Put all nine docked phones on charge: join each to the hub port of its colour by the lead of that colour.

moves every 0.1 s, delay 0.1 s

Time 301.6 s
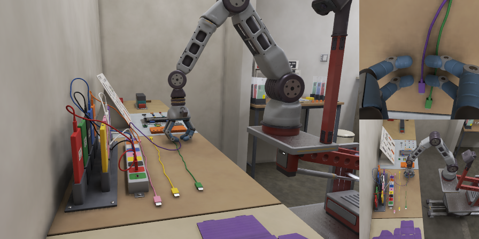C512 R498577502503599490406500466018t519483631i518517631m482517630r482483630e550438519

R500501500
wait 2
Rt500503500i500498500m500498500r500502500
R500500501t500505500i500495500m500495500r500505500
hold
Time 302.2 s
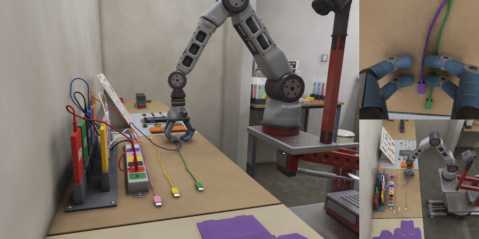C512 R498577503503599490406500466014t519485631i518515631m482516630r482485630e550438519

Rt500504500i500495500m500495500r500505500
Rt500503500i500495500m500495500r500505500
Rt500503500i500495500m500495500r500505500
Rt500504500i500495500m500495500r500505500
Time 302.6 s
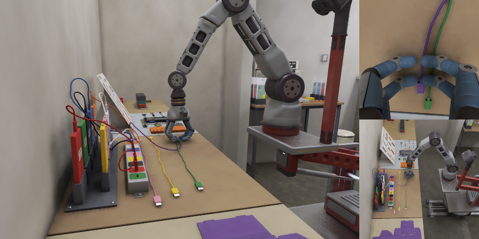C512 R498577503503599490406500466003t519490631i518509631m482510630r482491630e550438519

Rt500504500i500495500m500495500r500505500
Rt500504500i500495500m500495500r500505500
Rt500504500i500495500m500501500r500500499
Rt500505499i500494499m500500499r500499499
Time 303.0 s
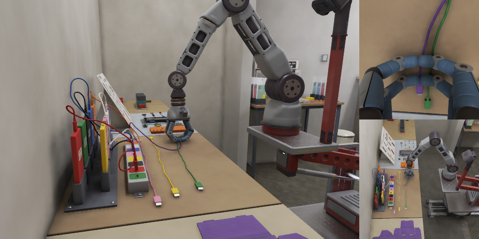C512 R498577503503599490406500466000t519493632i518506632m482509631r482493631e550438519

Rt500506499
Rt500504498i500497498r500501500
Rt500504496i500493496m500495498r500505498
Rt500505495i500491495m500494497r500507497
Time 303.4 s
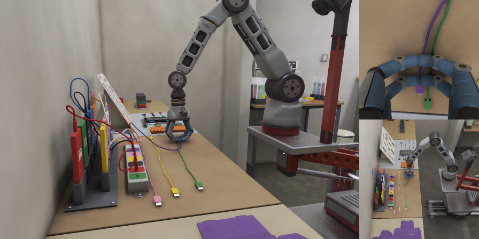C512 R498577503503599490406500466000t519494632i518506632m482509630r482493631e550438519

Rm500494497
hold
Ri500491495m500493497r500506497
Rt500506496i500490494m500492496r500507496
Rt500507496i500489494r500508496
R500499500t500507495i500489493m500491495r500509495
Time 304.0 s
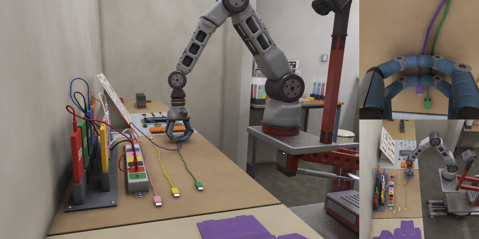C512 R498577503503599490406500466000t519494632i518505632m482508630r482493630e550438519

R501491499499499502500t500508495i500488493m500490495r500510495
R501479496499500505500i500487492m500489494r500511494
R500460491499505513500t500509494i500486491m500489493r500511493
R499446487497511520500m500488492r500512492
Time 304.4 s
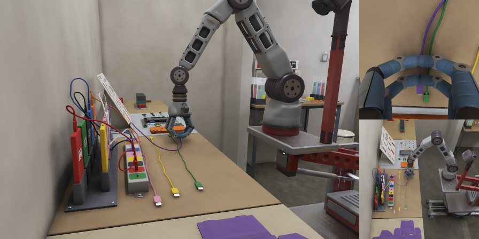C512 R497568501494599489406491468000t519494631i518505632m482508631r482493631e559432519

R495442486494517524500t500510493i500485490m500487492r500513491
R490448486491521525500i500484489m500486491
R484451484486524527500t499511492r500514490
R478450482480526528500
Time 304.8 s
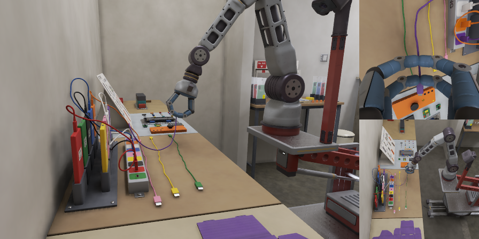C512 R492544494454587484411454501000t519494631i518505632m482508631r482493631e584421522

R477458485479523524500
R481470489482517518500
R483478488484512513500
R484481490484510512500
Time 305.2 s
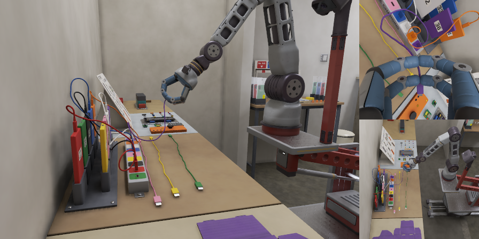C512 R483528489427565479432437539000t518494631i518505632m482508631r482493631e591420523

R480480489482511513500
R470474485473514516500
R458471482465515519500
R451474481460513520500
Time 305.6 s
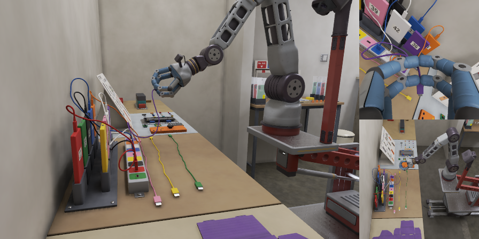C512 R470517482411538475457447573000t518494631i518505632m482508631r482493631e583422519

R446480481459511520500
R441489482460507519500
R440500483465504517500
R448512486475502513500
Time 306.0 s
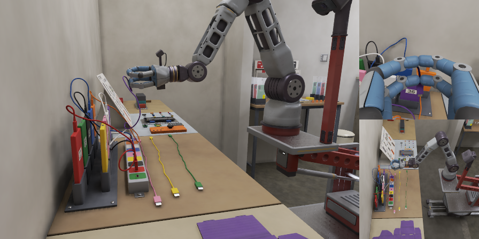C512 R448510475403503475475484595000t518494631i518505632m482508631r482493631e565430512

R461519490485500508500
R476518495
R489513498
R496507499500501500500
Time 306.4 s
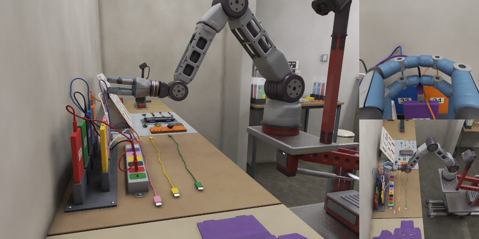C512 R434516471404489476476500597000t518494631i518505632m482508631r482493631e545445505

hold
R500500500
hold
R501501501500500501500
R503504502499500505500
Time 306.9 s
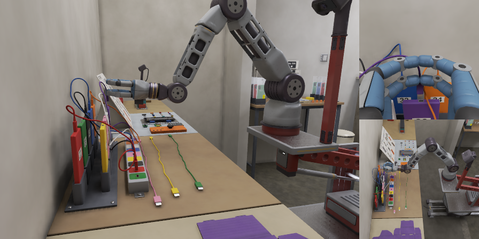C512 R434517471403489477477500597000t518494631i518505632m482508631r482493631e543446504

R504507503498500507500
R503507502499500505500
R501504501
R499504500
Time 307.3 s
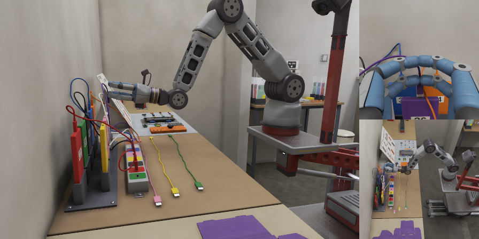C512 R435519472404481477477500597000t518494631i518505632m482508631r482493631e540450503

R498503500
R498503500
R499503500
R500503500
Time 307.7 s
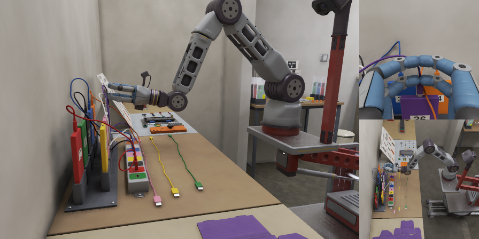C512 R434521472404481477477500597000t518494631i518505632m482508631r482493631e539451503

R500502500
hold
hold
hold
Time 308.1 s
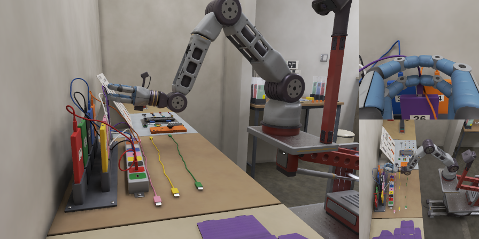C512 R434521472404481477477500597000t518494631i518505632m482508631r482493631e538452503

hold
R500501499
hold
R500502499
R500503500
R500504500
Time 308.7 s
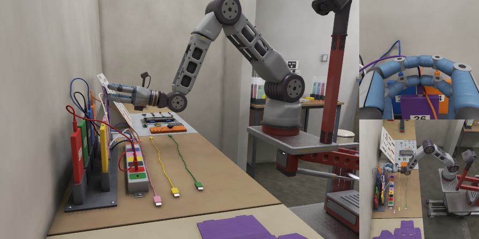C512 R434521472404481477477500597000t518494631i518505632m482508631r482493631e539452503

R500506500
R500508500
R501510500
R501512500
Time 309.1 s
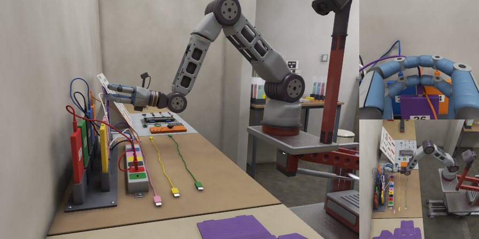C512 R434521472405480477477500597000t518494631i518505632m482508631r482493631e538452503

R501514499i500483489
R500516499
R500518500
R500501500500500499500m500485490
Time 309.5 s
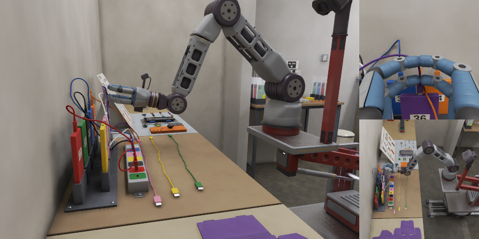C512 R434522472405479478477500597000t518494631i518505632m482508631r482493631e537453503

hold
hold
hold
hold
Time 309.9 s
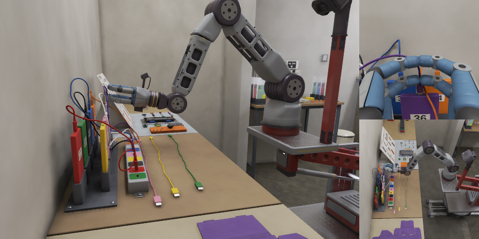C512 R434522472405480478477500597000t518494631i518505632m482508631r482493631e538452503

hold
R500502500500499499500
R500505500
R501507500
